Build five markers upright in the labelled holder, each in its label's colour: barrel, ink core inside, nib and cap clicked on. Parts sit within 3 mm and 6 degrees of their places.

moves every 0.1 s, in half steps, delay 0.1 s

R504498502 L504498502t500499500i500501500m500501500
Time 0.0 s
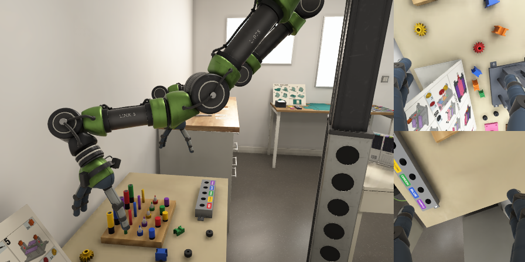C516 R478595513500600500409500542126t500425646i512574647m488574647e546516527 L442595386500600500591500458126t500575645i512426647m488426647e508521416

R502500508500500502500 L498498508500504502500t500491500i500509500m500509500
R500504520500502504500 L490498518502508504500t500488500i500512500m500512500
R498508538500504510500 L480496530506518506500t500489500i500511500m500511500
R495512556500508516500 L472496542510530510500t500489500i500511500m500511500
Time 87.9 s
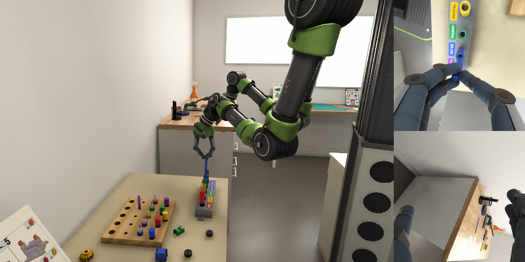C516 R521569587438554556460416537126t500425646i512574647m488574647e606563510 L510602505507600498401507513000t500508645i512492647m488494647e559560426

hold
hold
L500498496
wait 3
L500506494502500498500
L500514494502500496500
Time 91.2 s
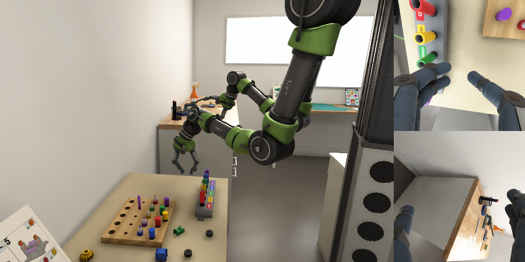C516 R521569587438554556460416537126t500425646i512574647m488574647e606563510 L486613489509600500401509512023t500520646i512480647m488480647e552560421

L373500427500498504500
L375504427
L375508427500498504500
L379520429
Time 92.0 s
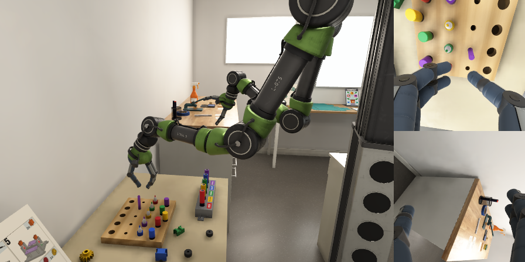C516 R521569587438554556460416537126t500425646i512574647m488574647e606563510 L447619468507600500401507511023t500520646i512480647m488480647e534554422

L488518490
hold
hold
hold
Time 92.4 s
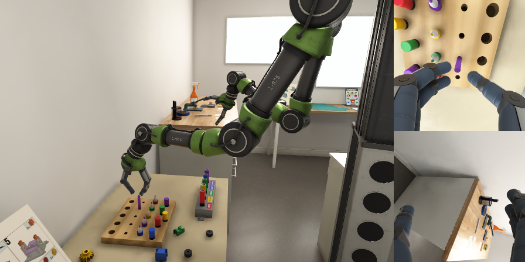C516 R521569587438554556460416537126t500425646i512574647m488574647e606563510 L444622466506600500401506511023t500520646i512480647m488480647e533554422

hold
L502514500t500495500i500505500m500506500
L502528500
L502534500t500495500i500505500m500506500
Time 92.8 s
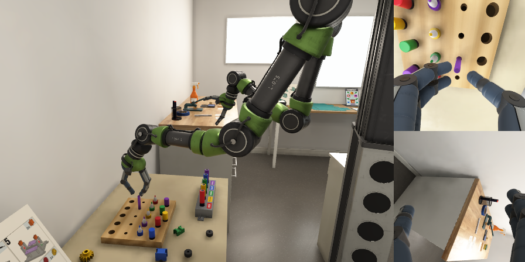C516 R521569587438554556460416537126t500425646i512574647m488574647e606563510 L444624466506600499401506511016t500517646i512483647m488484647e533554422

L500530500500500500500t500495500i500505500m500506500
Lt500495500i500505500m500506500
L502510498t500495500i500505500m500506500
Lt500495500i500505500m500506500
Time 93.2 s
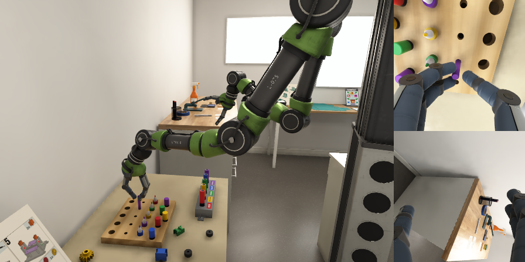C516 R521569587438554556460416537126t500425646i512574647m488574647e606563510 L444628466506600499401506511005t500511646i512489647m488490647e532553423

Lt500495500i500505500m500506500
Lt500495500i500505500
Lt500498499i500502499m500502499
Lm500502498
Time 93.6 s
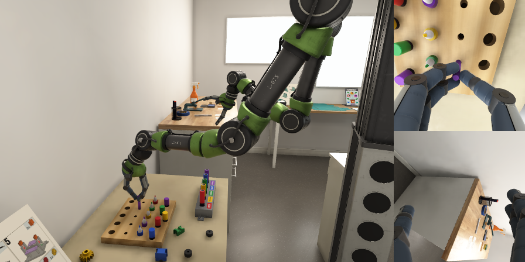C516 R522569587438554556460416537126t500425646i512574647m488574647e606563510 L444628466506600499401506511000t500508646i512492647m488494648e532553422

hold
L502484500
R502498498 L502460500
L502426500
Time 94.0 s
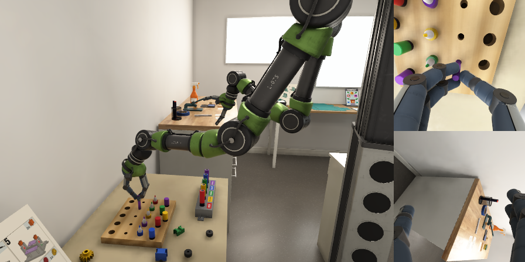C516 R521569587438554556460416537126t500425646i512574647m488574647e606563510 L444626466506600499401506511000t500508645i512491647m488495646e532553422

L502394500
L518384512
L548394533
L577420555
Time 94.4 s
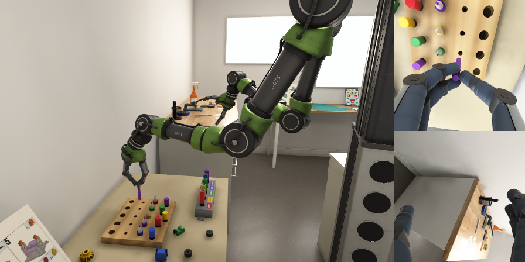C516 R521569587438554556460416537126t500425646i512574647m488574647e606563510 L445611467505600500401505511000t500508645i512491647m488495646e534554421

L597444569
L607464577498500498500
L613480579
L613488581500502498500
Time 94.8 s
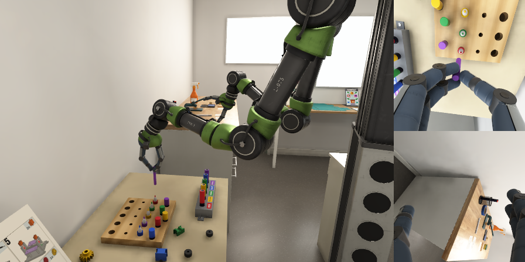C516 R522569587438554556460416537126t500425646i512574647m488574647e606563510 L463602480506600499401506511000t500508645i512491647m488495646e543557424

L615494581
L615496583
L615498581
L615498581
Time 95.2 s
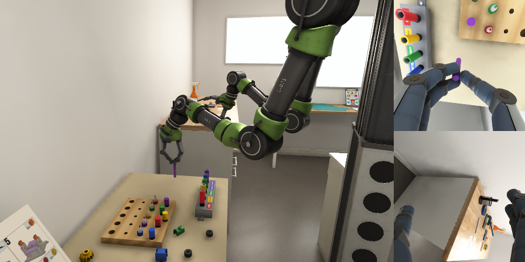C516 R521569587438554556460416537126t500425646i512574647m488574647e606563510 L479601492506600499401506512000t500508645i512491647m488495646e548558425

L615498581
L613498581500502498500
L609500579
L599500571
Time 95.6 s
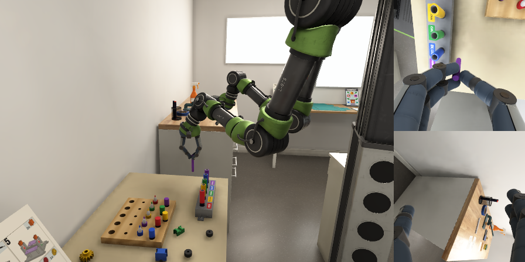C516 R522569587438554556460416537126t500425646i512574647m488574647e606563510 L500601508506600499401506513000t500508645i512491647m488495646e554557431

L583498557
L560498539
L534498520
hold
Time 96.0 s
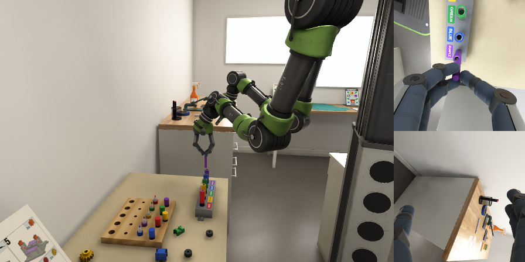C516 R522569588438554556460416537126t500425646i512574647m488574647e606563510 L511601516506600499401507513000t500508645i512491647m488495646e556556434

hold
hold
L500504498498500502500
L502512498498500504500
L502518498498500504500
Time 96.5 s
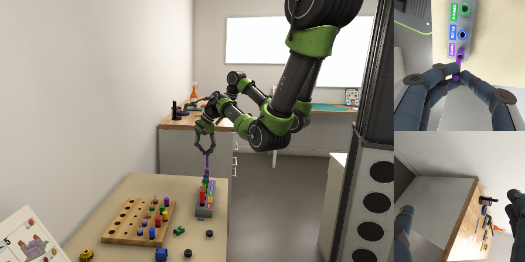C516 R522569587438554556460416537126t500425646i512574647m488574647e606563510 L511602516506600498401506513000t500508645i512491647m488495646e557556435

L502524496
L502538496
L500554496
L500564496
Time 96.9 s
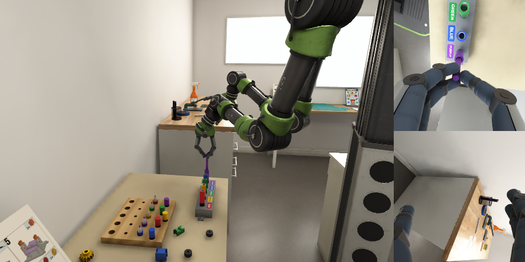C516 R522569588438554556460416537126t500425646i512574647m488574647e606563510 L512607516505600498401505513000t500508645i512491647m488495646e557556434

L500566498
L502556498
L502540498
L502522496
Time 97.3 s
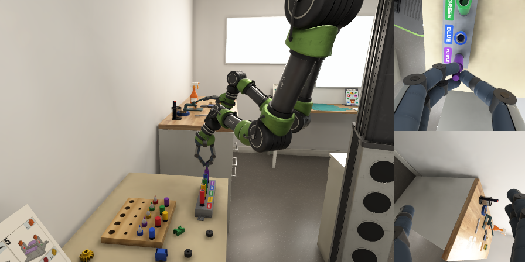C516 R522569587438554556460416537126t500425646i512574647m488574647e606563510 L511616516505600497401505513000t500508645i512491647m488495646e557556434

hold
hold
hold
hold
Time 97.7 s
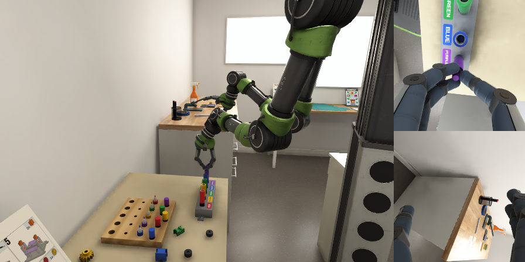C516 R522569587438554556460416537126t500425646i512574647m488574647e606563510 L512619516505600498401505513000t500508645i512491647m488495646e557557434

L504498498t500500499i500500499m500499500
L506498498t500506500i500494500m500492500
L510498498t500513500i500488500m500485500
L508496494t500515501i500487501m500483501
L494490486i500488500m500485500
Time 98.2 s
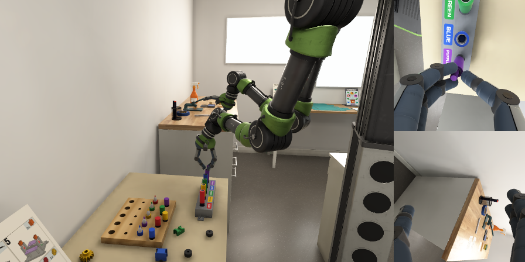C516 R522569588438554556460416537126t500425646i512574647m488574647e606563510 L512619516505600498401505513008t500513645i512487646m488489646e557557434

L470484472i500494500m500493500
L437486451i500498500m500498500
L407490431500502500500
L389496417
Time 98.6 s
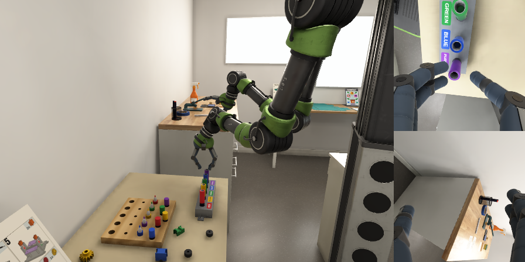C516 R522569588438554556460416537126t500425646i512574647m488574647e606563510 L507617511505600498401505513030t500524646i512477647m488476646e556558430

L381498411500504500500
L379498411502504500500
L379500411502506500500
L379506411502506500500
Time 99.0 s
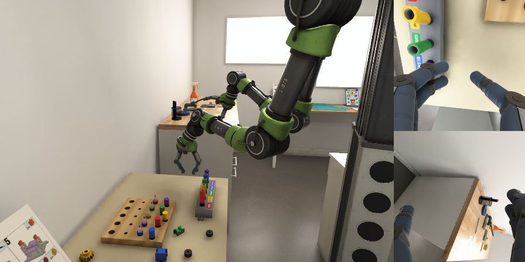C516 R521569587438554556460416537126t500425646i512574647m488574647e606563510 L487617498506600498401506515030t500524646i512477647m488477647e551559425

L381512411502506500500
L385522415502506500500
L395534421
L419546439
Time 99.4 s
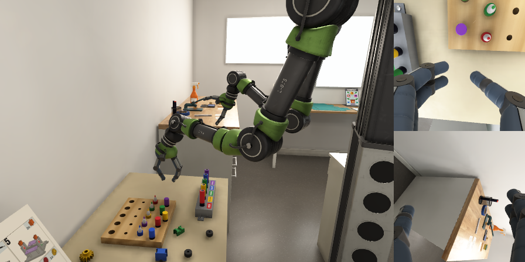C516 R522569587438554556460416537126t500425646i512574647m488574647e606563510 L467620483507600499402507518030t500524646i512477647m488477647e544557423

L446552457500502502500
L472538478
hold
hold
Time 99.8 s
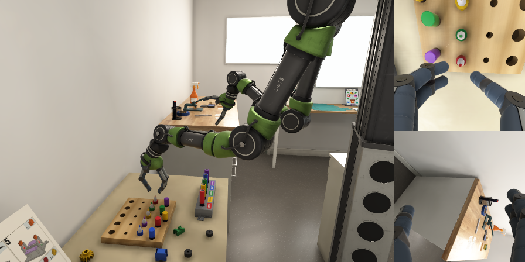C516 R521569587438554556460416537126t500425646i512574647m488574647e606563510 L458627477506600499402506520030t500524646i512477647m488477647e541556423

hold
hold
hold
L502522500t500494500i500505500m500505500
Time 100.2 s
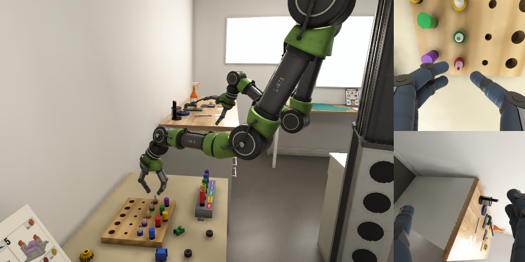C516 R522569587438554556460416537126t500425646i512574647m488574647e606563510 L458627477506600499402506520030t500524646i512477647m488477647e541556423

L502544500
L502552500t500494500i500506500m500505500
L502546498t500494500i500506500m500505500
L502528498t500494500i500506500m500505500
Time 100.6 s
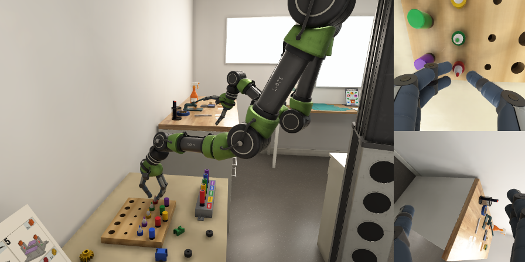C516 R521569587438554556460416537126t500425646i512574647m488574647e606563510 L458635477506600499402506520018t500517646i512483647m488482647e539556424

L502514498t500494500i500506500m500505500
Lt500494500i500506500m500505500
Lt500494500i500506500m500505500
Lt500499500i500506500m500505500
